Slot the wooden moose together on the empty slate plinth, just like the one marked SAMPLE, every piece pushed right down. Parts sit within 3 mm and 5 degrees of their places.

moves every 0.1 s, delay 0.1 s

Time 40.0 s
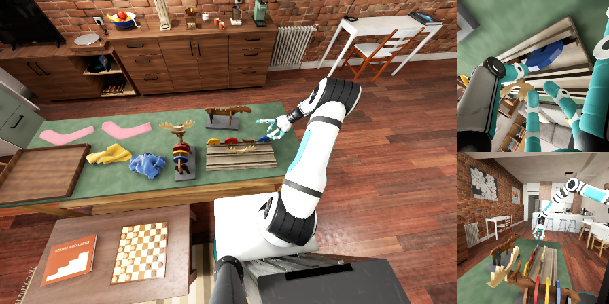C559 R571695399443582496506499400031t500477647i613463629m514519647r487519647l388463629e578573328

R500521499t500505500m497495500r503495500
R500517499t500505500m497495500r503495500
R500512498t500505500m496495499r504495499
R500506498t500505500m496495499r504495499
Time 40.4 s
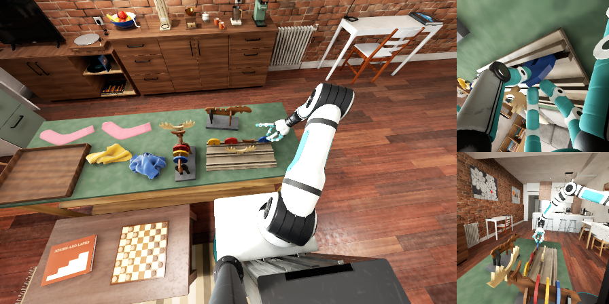C560 R571705399443582496506499400017t500483647i613463629m510514647r490513647l388463629e579579331

R500503498t500505500m496495500r504495500
Rt500500499m497496500r502498500
Rt500509494i499501501m496494495r505493495l502501502
Rt500518488i496501504m491487489r510487489l506502505
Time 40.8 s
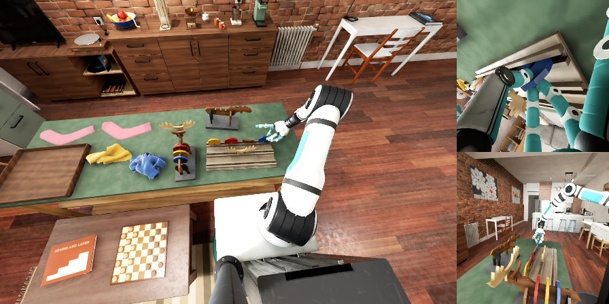C560 R571707399443582496506499400009t500487647i613463629m507510648r493510648l388463629e579580331

Rt500525482i493502506m487483484r513482484
R499495499t500524483r512483485l506502505
R499488499t500523484i494502505l506502505
R500478498i494502505m488483486l506502505
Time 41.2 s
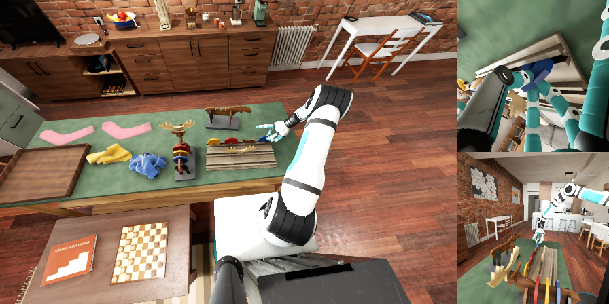C560 R571706399443582496506499400005t500488645i607465634m506509646r494508646l393465634e579580331

R500468498501500500500i494502505l506502504
R500457502502500499500i494502504l506502504
R498452506504501499500i497501502r511483486l506502504
R491453514507503499500l507502504
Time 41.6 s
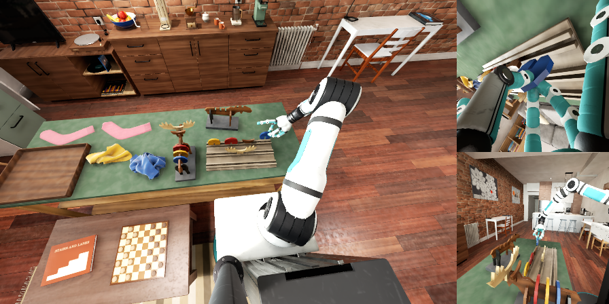C560 R571693399443582498505501400005t500489645i601467639m506509646r494508646l400467639e577570327

R485457522509506499500i497501502l507502504
R479462529511509499500
R476467532511511500500l504502502
R474469533511513501500
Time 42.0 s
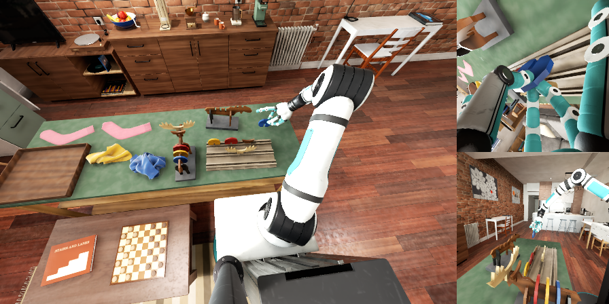C559 R566674409446583513497514401005t500489645i598468641m506509646r494508646l407470644e571559320

R474470533512514502500
R473470531511515503500
R472471530510516503500
R471472529510517504500
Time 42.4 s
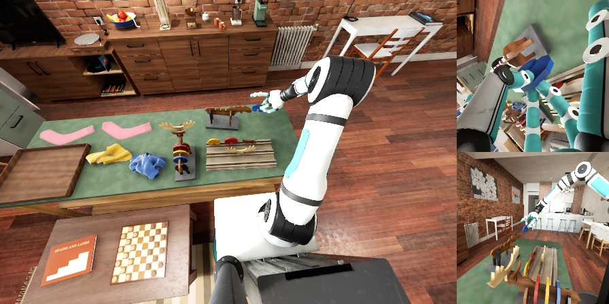C560 R556662423449579534479527406005t500489645i596468642m506509646r494508646l410471645e564552315

R470473527509516504500
R471474524508516505500
R471476521507517506500
R472479519505517506500
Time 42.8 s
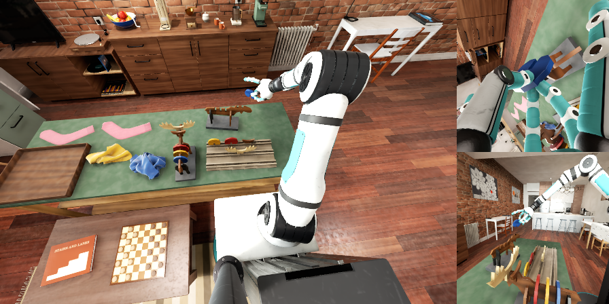C560 R542648439457569558453538420005t500489645i596468642m506509646r494508646l410471645e556548312

R472481517504517506500m488482485r510483487l501500500
R473484514504517507500
R473486511503517508500
R474489509502518508500
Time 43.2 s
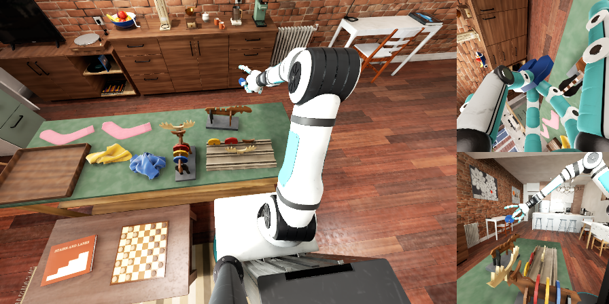C560 R530639448467561572431536438005t500489645i596468642m506509646r494508646l411471645e549545310

R474492507502518508500
R476497503501516507500
R478502499499515507500
R478507496498515507500
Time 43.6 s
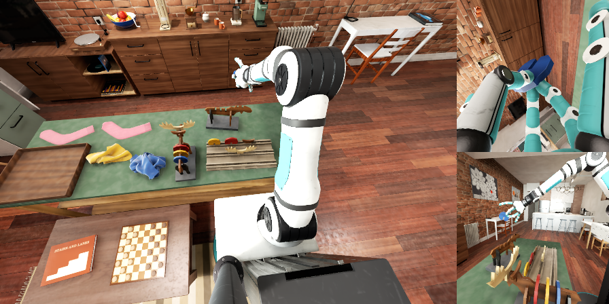C559 R519635453480557579414528458005t500489645i596468642m506509646r494508646l411471645e542545309

R476512493497516507500
R474515490495516507500
R473519486492515508500
R472523484490515508500
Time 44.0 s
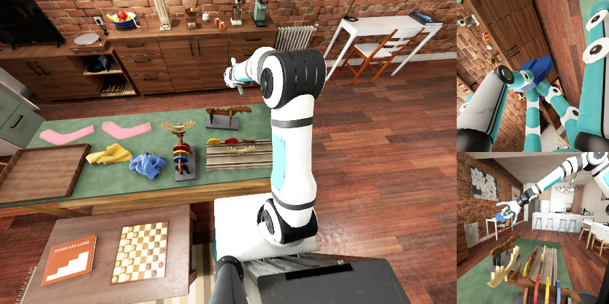C560 R509637453493561579404517479005t500489645i596468642m506509646r494508646l411471645e535547311

R472525482490514507500
R470527481489513507500
R468528481489513506500
R468531482490510504500
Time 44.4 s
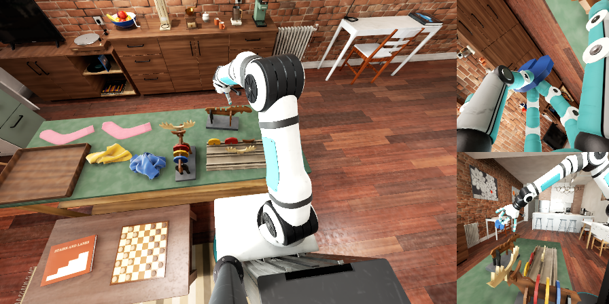C559 R496647447501572569400504498005t500489645i596468642m506509646r494508646l411471645e527551313

R469532484492507503500
R478530487494504501500m488482484r509483487
R489527490495501500500
R497521493497500500500
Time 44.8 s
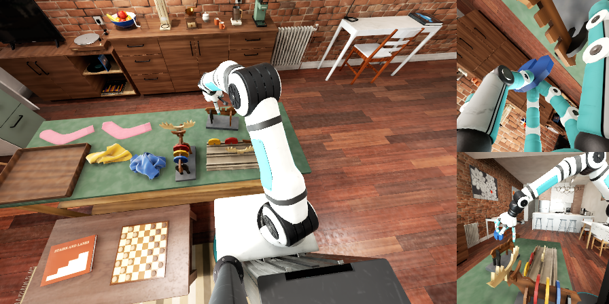C560 R484659441505580560400500509005t500489645i596469642m506509646r494508646l411471645e519558317

R500514496
R501507497
hold
R502500498
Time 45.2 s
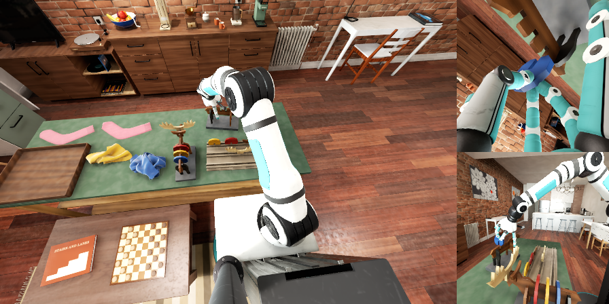C560 R482668439506582557400500509005t500489645i596468642m506509645r494508646l411471645e517561319

hold
hold
R502500498501500498500
R502501497503499496500
R501503496503500497500
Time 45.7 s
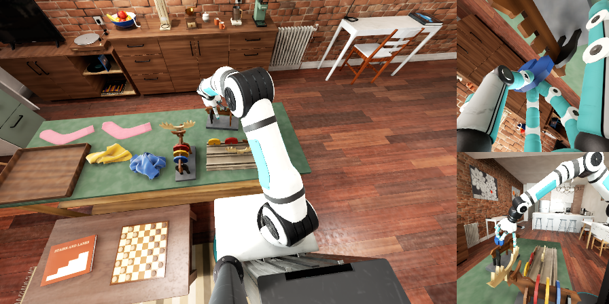C560 R482668439507582557400502509005t500489645i596468642m506509645r494508646l411471645e517561319

R502505497502500498500
R502507497
R502509497
R502512497
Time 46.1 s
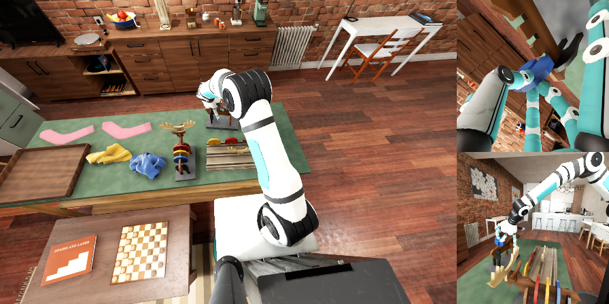C560 R482670439509580559400505508005t500489645i596468642m506509645r494508646l411471645e516562320

R502516498r509483488
R502520498
R502523497
R502521497
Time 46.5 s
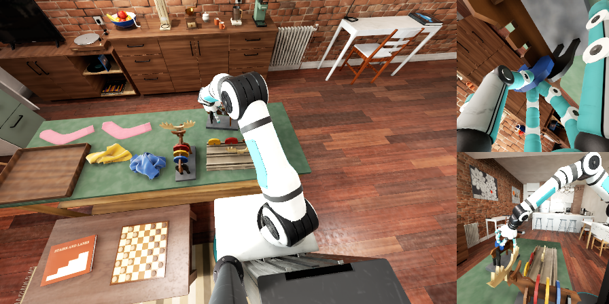C560 R482678439509580559400505508005t500489645i596469642m506509645r494508646l411471645e515565322

R502515497
R502509497
hold
hold
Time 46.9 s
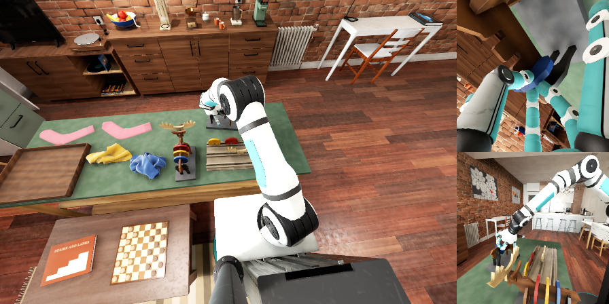C560 R482684439509580559400505508005t500489645i596468642m506509645r494508646l411471645e514569324

hold
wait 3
R503501498
hold
hold
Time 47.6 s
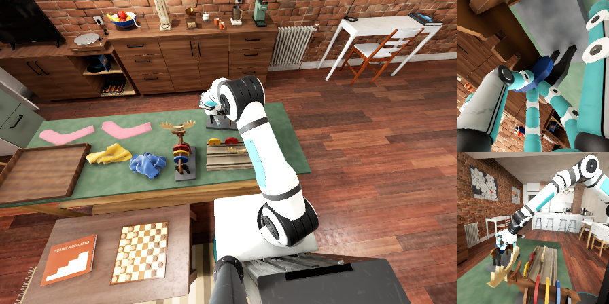C559 R482684439509580559400505508005t500489645i596468642m506509645r494508646l411471645e514569324

R503502497t499521486m490482486r508485490
Rt500510495m495492495r503493496
Rt500499500m500501500r500500501
R502503498r500501500
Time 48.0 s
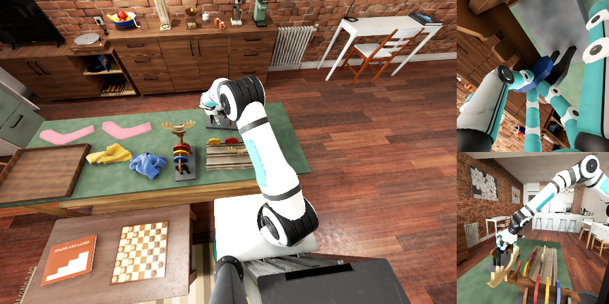C559 R482684439509580559400505508006t500488646i596468642m506509646r493509646l411471645e514569324

Rm500500499r500500499
R502501497t500500499m500500499r500500499
R502494495t500498499i501500499m501501499r499501499l498499499
R501487493t500494500i504499497m504505500r496506500l494498497
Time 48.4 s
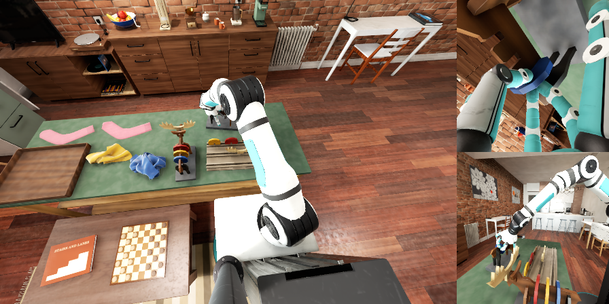C560 R483684439509580559400505508010t500486646i596469642m507511646r492510647l411471645e514569324

R500477490t500489500i510497493m506508500r493510499l486495492
R500470488501499500500t500492501i511496492m506507501r494508500l484495490
R501468491504493500500i511497492r497505501l485495490
R503472497505487499500i508498493l490497492
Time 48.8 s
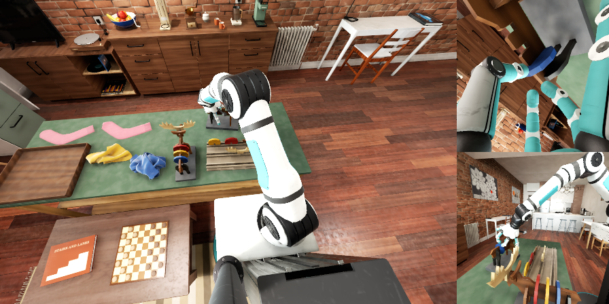C560 R482673436507579561400504506029t500476646i606466636m512517646r486518646l397466637e516563320

R503480501506483498500i505498495m501501501l493498494
R502488503506482497500i503499497
R500494501506482497500
R500497498505482497500l498499499
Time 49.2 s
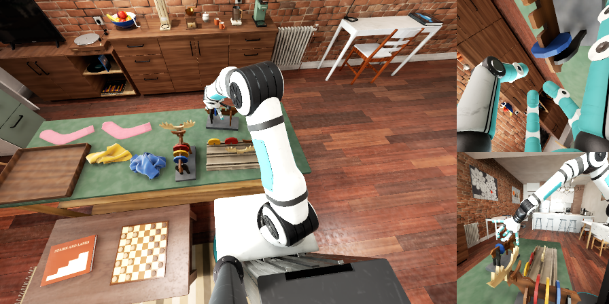C559 R481665438494574567402508481031t500476646i609465633m514519647r486519647l389464630e520556316

R500500494505482498500i504499496
R500504490504482498500
R500508486503482498500
R500510485502481498500i502499498l499500499
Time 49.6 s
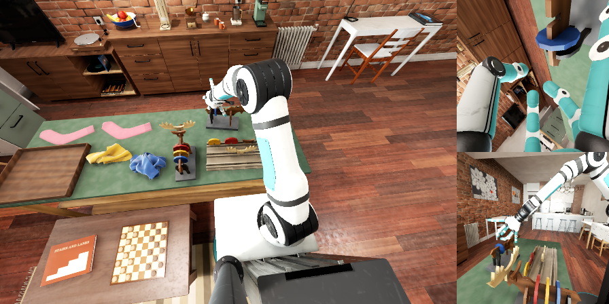C559 R480664438480571567410513459031t500476646i610465632m514519647r486519647l388463630e524554315

R500513482501481498500
R501515478500481497500
R502516476499481497500i504499496
R503516476498481497500
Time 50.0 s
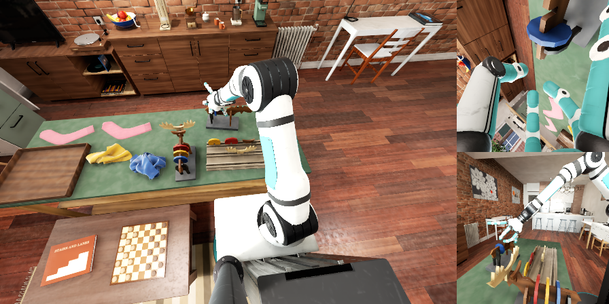C560 R478667432463572559428518433031t500476646i610464632m514519647r486519647l389464631e527554316

R504516476497481497500
R505516475497481497500
R505516474497481498500
R505516474496481498500
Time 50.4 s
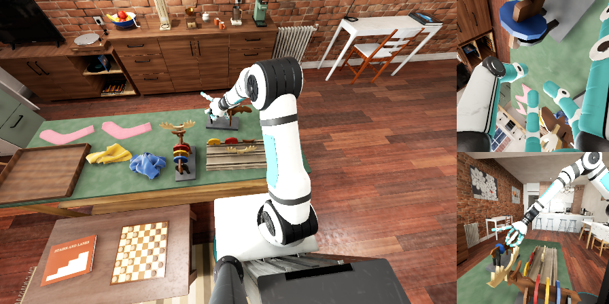C560 R479673422452576544450518415031t500476646i610464632m514519647r486519647l389464631e530554317

R506516474496481498500
R507516472496482499500
R508516471495482499500
R509516469494482499500
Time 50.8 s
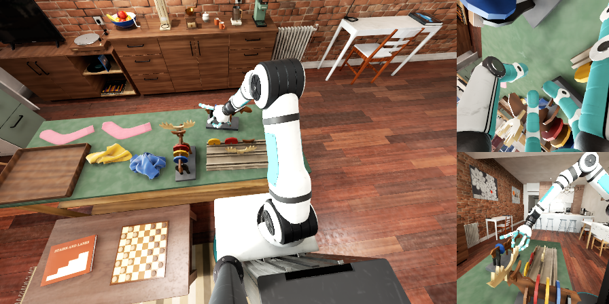C560 R481680411445579525476513404031t500476646i610464632m514519647r486519647l389464631e533556320

R510517469493483499500
R511518470493484499500
R510519475494488499500
R508520481495492500500
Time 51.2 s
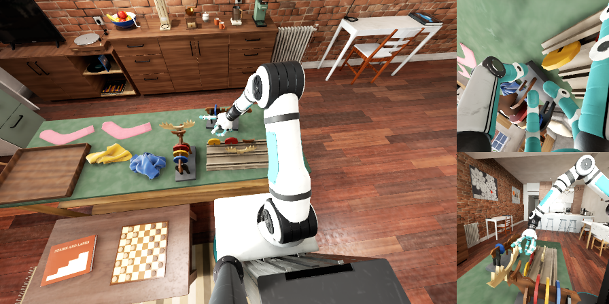C560 R485688398443582503500504400031t500476646i610464632m514519647r486519647l389464631e535558323

R504516489496496500500
R502511496
R501505498
R501502498
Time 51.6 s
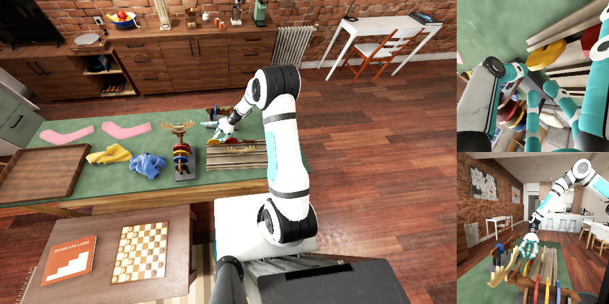C560 R487694394443582496506499400031t500476646i610464632m514519647r486519647l389464631e535563326

hold
hold
R501508499t500503500i503499497m498497500r502497500
R502516499t500505500m497496500r503495500
R502520499m497496500
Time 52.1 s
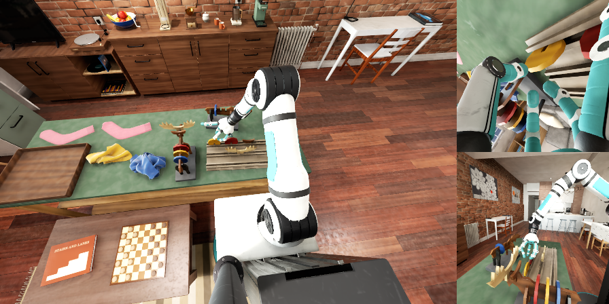C559 R487696394443582496506499400030t500477646i610464632m513519647r486519647l389464631e535564327

R501520499t500505500m497495500r503495500
R501516498t500505500m497495500r504495500
R501511498t500505500i502499498m497495499
R501506498t500505500m496495499r504495499
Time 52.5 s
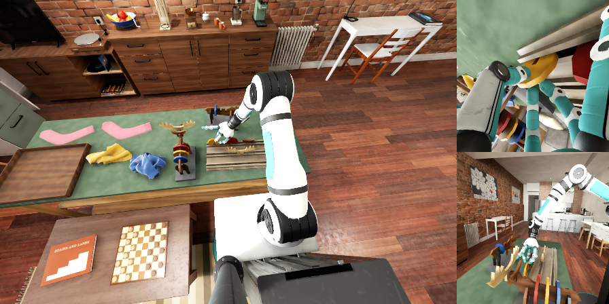C560 R487704394443582496506499400017t500483647i611464631m510513647r490513647l389464631e534569331

R501503498t500505500m496496500r504495499
Rt500503500m497496500r504495499
Rt500504497m498497497r503496497
Rt500514491i499500501m493490492r508489492l501500501
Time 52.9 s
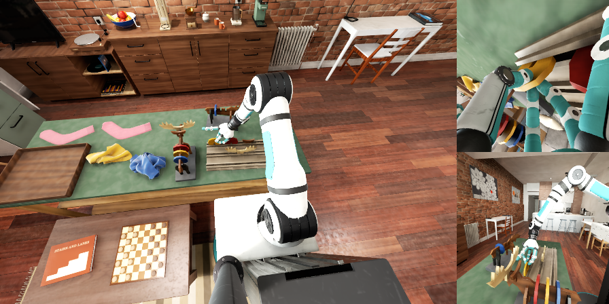C560 R487706394443582496506499400009t500487647i611464631m507510647r493510647l389464631e534570332

Rt500523484i496501503m488484486r512484486l504501503
R500496499t500524483i493502506m487482485r513482485l507502506
R501489498i493502505l507502505
R501478498i494502505l506502505
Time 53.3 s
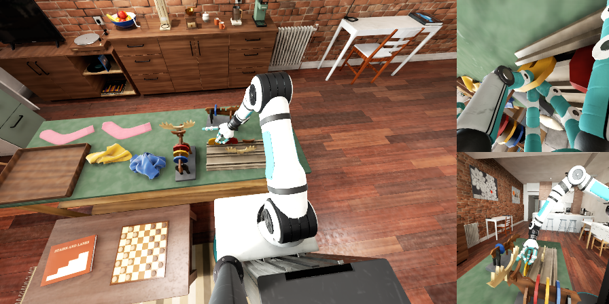C560 R487705394443582496506499400006t500489646i608465634m506509646r494509646l392465634e534570331

R501469499i494502505l506502505
R499460503502501501500i494502504l506502504
R497457508504503501500i497501502l503501502
R495462519506508502500i498501501r512482485l502501501
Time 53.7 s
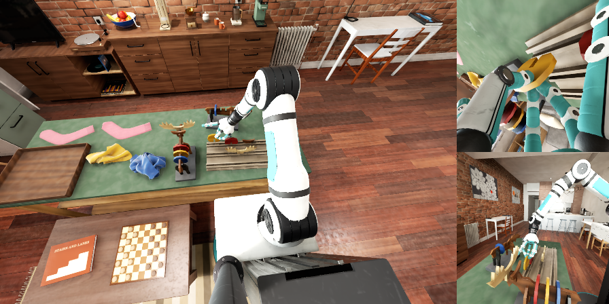C560 R487693395443582498505501400005t500489646i600467640m506509646r494509646l400467640e535562326

R493471529508513503500i497501502l503501502
R493477533508515503500
R495480532508516503500
R496480531507517503500
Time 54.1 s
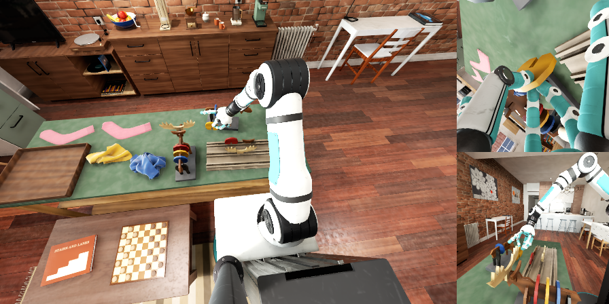C559 R484679407442580516488511401005t500489646i597468642m506509646r494508646l403469642e535555320

R498480529507517503500
R500480528506517503500
R501481526506517503500
R502481524505517503500
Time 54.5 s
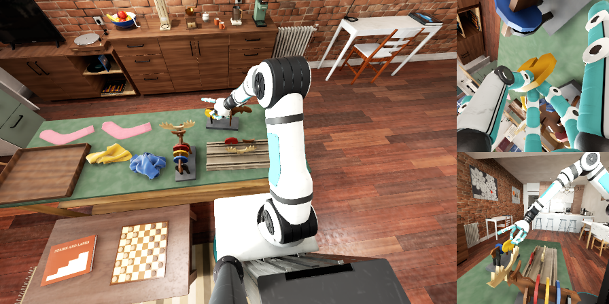C559 R483670421446575537463519409005t500489646i596469643m506509646r494508646l404469643e534553318

R503482522504518503500
R505482522504518504500
R506482520505518504500
R507484518504518504500
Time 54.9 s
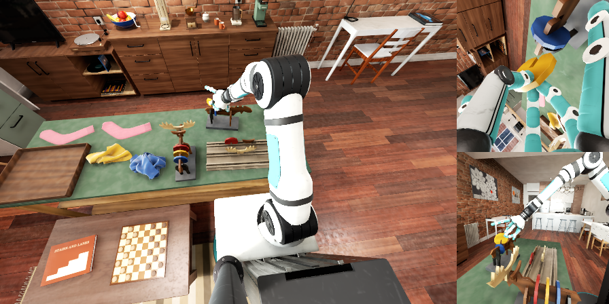C559 R484662433454570555440521423005t500489646i596469643m506509646r494509646l405469643e533552316

R507486515503518504500
R508488512502518504500
R509490509502518504500
R510495504501518504500
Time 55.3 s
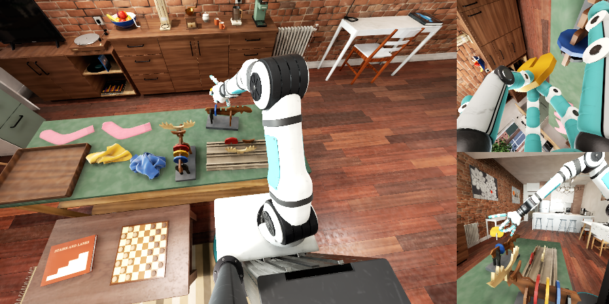C560 R486654443467566568420520443005t500489646i596469643m506509646r494509646l405469643e531551315

R509498501500518504500
R508500498498518504500
R507502496496518504500
R505505493494517505500
